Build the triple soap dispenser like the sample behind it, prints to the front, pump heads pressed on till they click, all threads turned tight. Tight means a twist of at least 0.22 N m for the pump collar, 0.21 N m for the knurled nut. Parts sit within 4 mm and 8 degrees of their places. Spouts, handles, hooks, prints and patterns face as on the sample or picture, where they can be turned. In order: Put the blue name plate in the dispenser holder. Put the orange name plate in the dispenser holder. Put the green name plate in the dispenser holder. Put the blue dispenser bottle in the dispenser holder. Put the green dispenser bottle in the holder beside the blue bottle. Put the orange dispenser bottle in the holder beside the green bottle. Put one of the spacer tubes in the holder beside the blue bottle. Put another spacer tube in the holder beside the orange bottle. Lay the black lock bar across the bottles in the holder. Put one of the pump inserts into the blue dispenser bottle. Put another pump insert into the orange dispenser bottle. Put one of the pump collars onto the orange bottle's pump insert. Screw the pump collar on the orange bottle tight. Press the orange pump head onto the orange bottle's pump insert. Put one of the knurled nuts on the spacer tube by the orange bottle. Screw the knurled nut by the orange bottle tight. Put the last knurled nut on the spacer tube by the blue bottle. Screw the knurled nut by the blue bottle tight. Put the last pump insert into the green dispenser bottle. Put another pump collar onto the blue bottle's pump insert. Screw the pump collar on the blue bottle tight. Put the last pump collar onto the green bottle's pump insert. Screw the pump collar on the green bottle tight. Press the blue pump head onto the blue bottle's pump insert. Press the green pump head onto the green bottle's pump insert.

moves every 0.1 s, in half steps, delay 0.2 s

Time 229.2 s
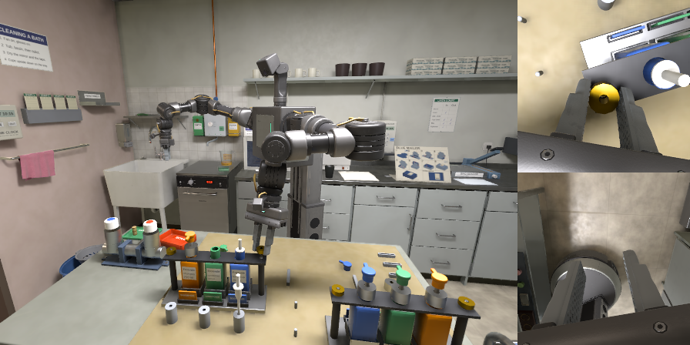C515 R365578633500600500488500599038e416496663 L506598407485597479417500556026e575522419

L499498502
L498500499
hold
L500500500
L502502501
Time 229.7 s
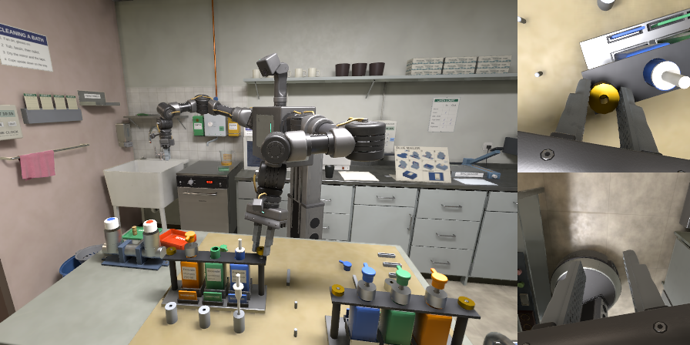C515 R365578633500600500488500599038e416496663 L506599407485597479417500556026e574522418

L502510501
L502516501
L500512500
L499504502
hold
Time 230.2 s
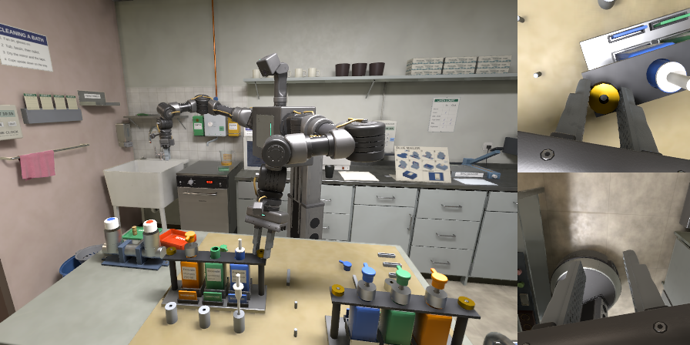C515 R365578633500600500488500599038e416496663 L506601407485597479417500556026e575522419

hold
hold
L499502502500500500511
hold
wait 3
L502500501
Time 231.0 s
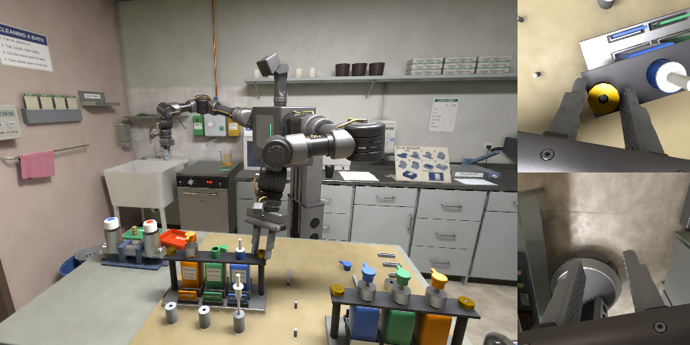C515 R365578633500600500488500599038e416496663 L506601407485597479417500556037e574522418

L502500501502490501500
L502500501507470505500
L500500500512446508500
L500500500515424512500
L500500500516410514500
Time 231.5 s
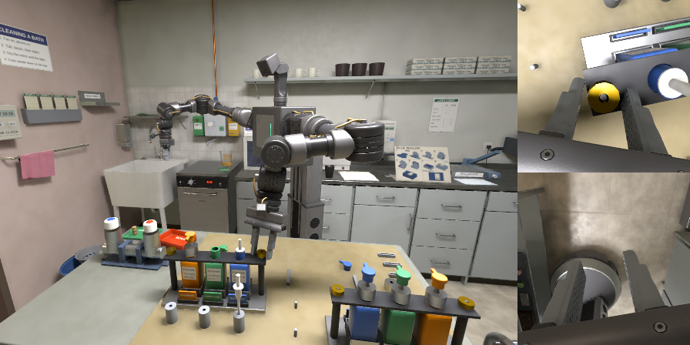C515 R365578633500600500488500599038e416496663 L506601407487597480407495536037e574523418

L500500500517404512500
L499498502517402512500
L499498502517402512500
Re500502500 L502500501516402510500e490494499
L500500500516402508500
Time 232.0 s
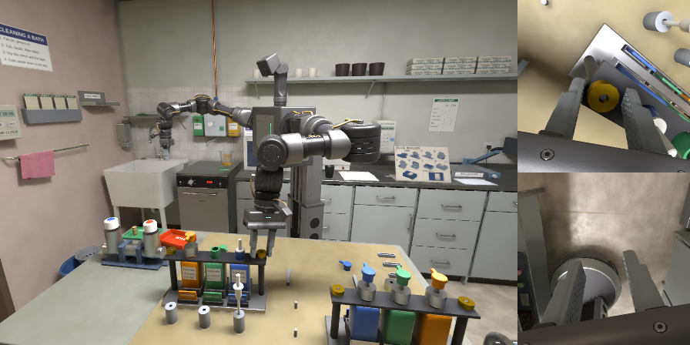C515 R365578633500600500488500599038e416496663 L506601407490598485415484449037e571523418

L500498500514402507500
L501502503513402506500
L500500500511402506500
L502500501511402504500
L501500503512402502500
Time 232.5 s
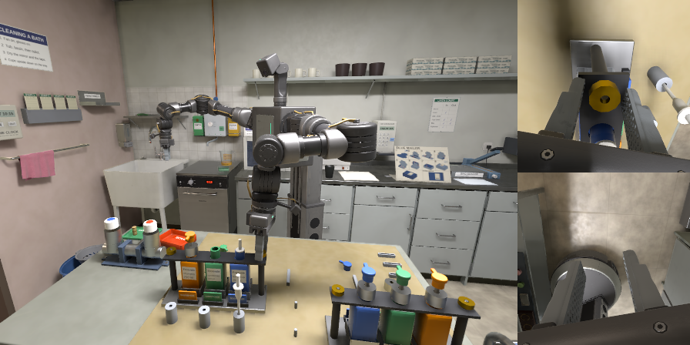C515 R365578633500600500488500599038e416496663 L506601407494599491492491401037e568522417

L499500502510402501500
Re500500500 L500502500508402501500e488492498
L500502500508404501500
L500500500507414498500
Re500502500 L504500501505434498500e490492499
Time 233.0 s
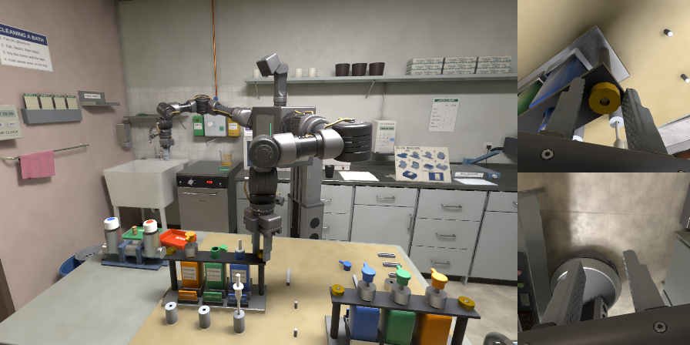C515 R365578633500600500488500599038e416496663 L506601407498600497575500434037e565522416

L499500502503456499463
L499498502502480501500
L502500501
L501500498500500500500
hold
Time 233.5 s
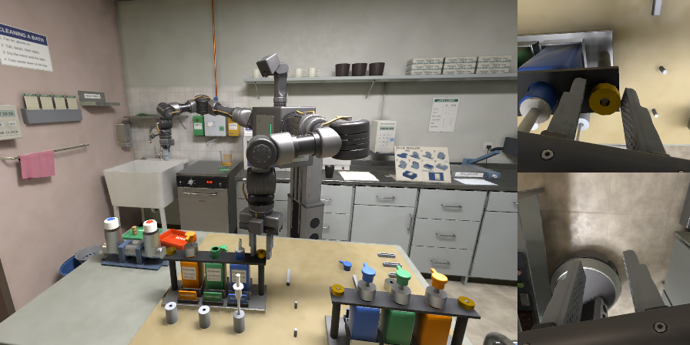C515 R365578633500600500488500599038e416496663 L506601408500600500593500464027e564521416

hold
L498500499500508500500
L498502499500522500500
L498502499500546500500
L498502499500578500500
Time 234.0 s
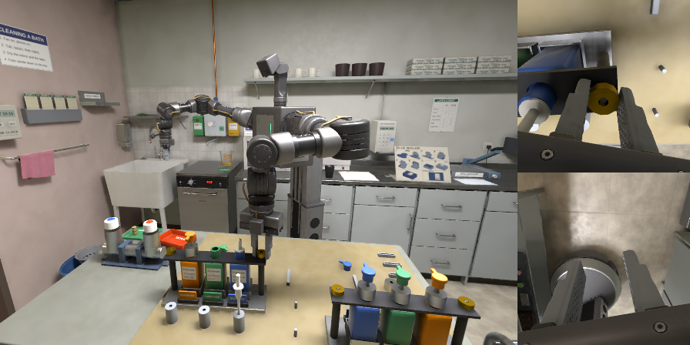C515 R365578633500600500488500599038e416496663 L506601408500600500590500457027e564521416

L498502499500598500500
L497502501500604500500
L497502501500606500500
L497502501500608500500
L497502501500606500500e500494500
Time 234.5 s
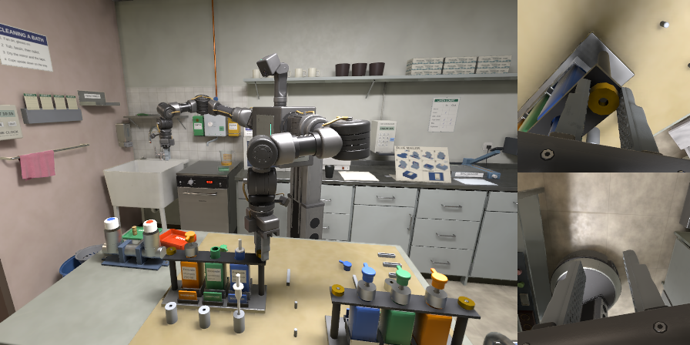C515 R365578633500600500488500599038e416496663 L507601407500600500526500404027e564521416

L497502503500606500500
L497502503500608500500
L497502503500608500500
L497502503500606500500
L499502504500606500500
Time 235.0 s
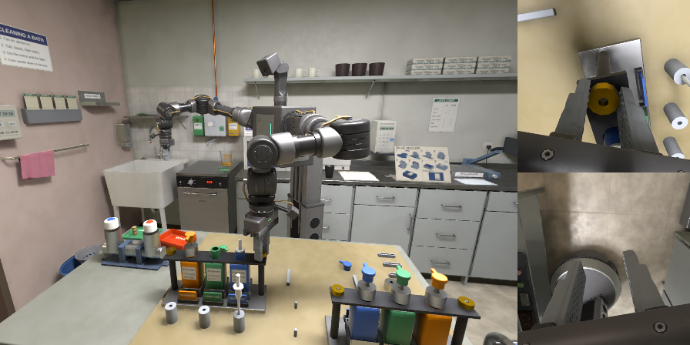C515 R365578633500600500488500599038e416496663 L507601407500600500441500419027e564520416

L498502506500608500500
L498502506500608500500
Re502500501 L498502506500606500500e500494500
L498502506500608500500
L500502506500608500500
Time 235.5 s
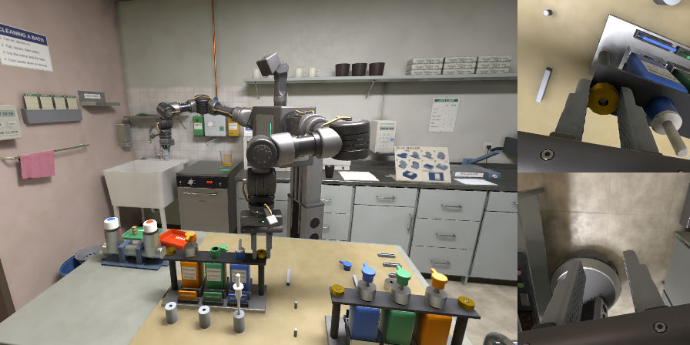C515 R365578633500600500488500599038e416496663 L506601407500600500401500515027e563520416

L501502504500606500500
L501502504500606500500
L501500504500606500500
L501500504501608498500
L501500504501606498500e498494499
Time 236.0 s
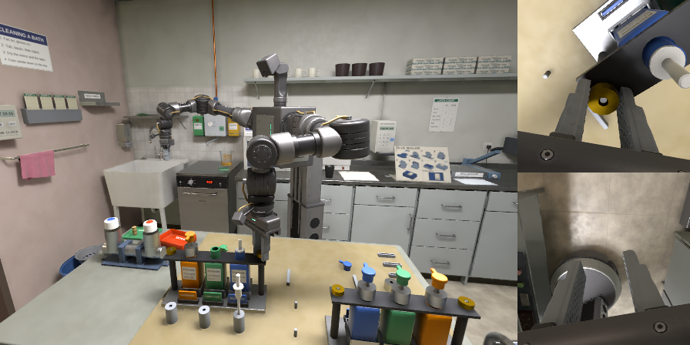C515 R365578633500600500488500599038e416496663 L506602407500600500459500591027e564520416

L501500503500608500500
L501500503500606500500
L501500503500606500500
L502500501500606500500
L502500501500608500500
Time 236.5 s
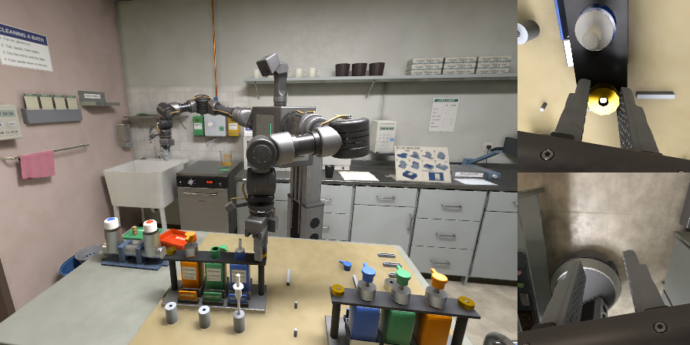C515 R365578633500600500488500599038e416496663 L506602407500600500554500584027e564520416

L502500501498604499500
Re500502500 L500500500498584499500e498492499
L500500500500544500500
L500500500500512500500
hold
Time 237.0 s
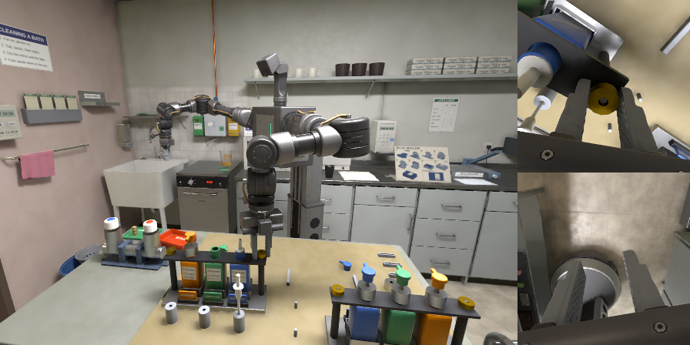C515 R365578633500600500488500599038e416496663 L506602408500600500598500521027e564519416

hold
L500500500500500500510
hold
hold
hold
L500500500500480500500
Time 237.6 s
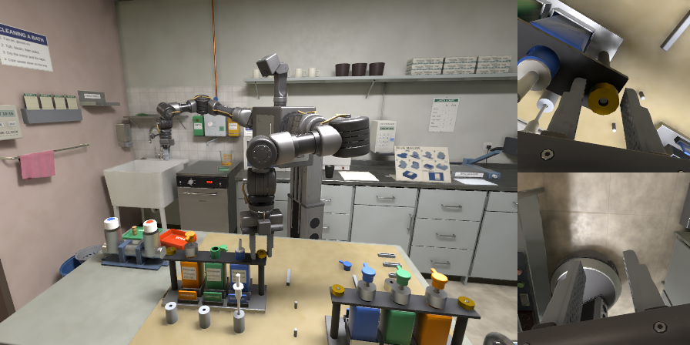C515 R365578633500600500488500599038e416496663 L506602408500600500598500520037e564519416

L500500500500436500500
L500500500500404500500
L500500500500392500500
L502500501500392500500
L500500500500390500500
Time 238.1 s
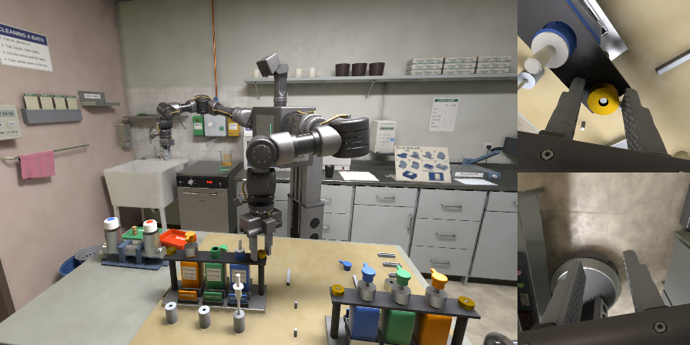C515 R365578633500600500488500599038e416496663 L506602407500600500575500566037e563519416

L500500500500390500500
L500498500500392500500
L502500501500392500500e502496501
L500500500500392500500
L499500502500392500500
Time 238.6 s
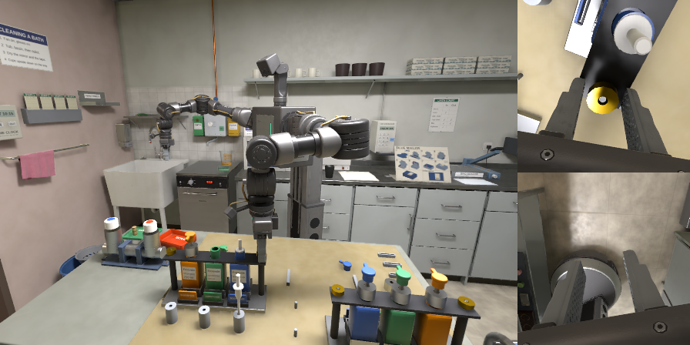C515 R365578633500600500488500599038e416496663 L506602407500600500472500596037e563520416

L499500502500392500500
L500500500500392500500
L500498500500392500500
L502500501498390499500
L500500500498390499500
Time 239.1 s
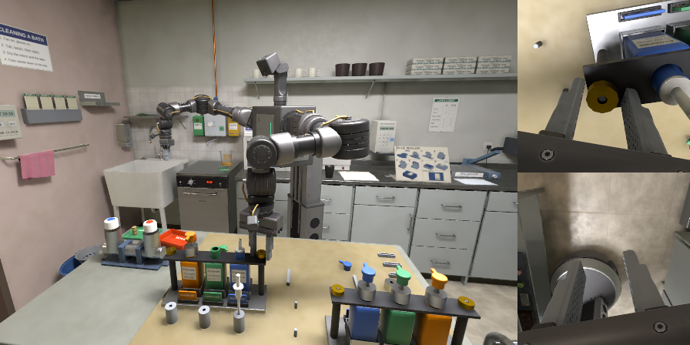C515 R365578633500600500488500599038e416496663 L506602408500600500404500527037e564521416

Re501500498 L500500500500392500500e500494500
L500500500500392500500
L500498500500392500500
L500500500500392500500
L500500500500390500500
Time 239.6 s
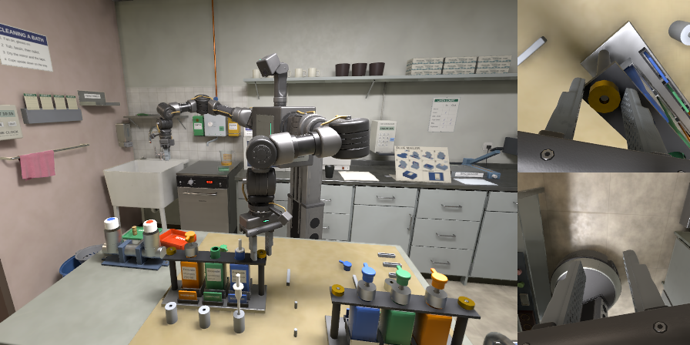C515 R365578633500600500488500599038e416496663 L506602408500600500427500431037e563520416

L500500500500392500500
L500500500500392500500
L500500500500392500500
L500500500499390502500
L500500500499392502500e504496499
